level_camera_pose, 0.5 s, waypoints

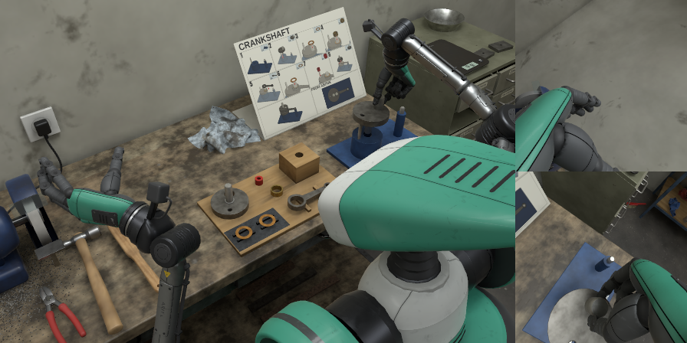R 309 759 1144, -38 92 -11, 74 37 56, 11, tips 14 30 124, 15 66 125, 7 45 63, -10 43 56, -20 38 54. L -306 516 627, -36 -16 92, 92 11 38, 96, tips 15 12 123, 21 -106 124, 4 -106 125, -13 -107 122, -28 -104 102. Base. Camera 938, -2 66 75, 100 3 0
R577690536462592489574537556011t500500500i500500500m500500500r500500500l500500500 L424629407464484592592511538096t500500500i500500500m500500500r500500500l500500500 B500500500

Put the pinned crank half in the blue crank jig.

R577692535462592489574538556000t504529488i505471488m500499500l501500500 L424629406464483592592511538096
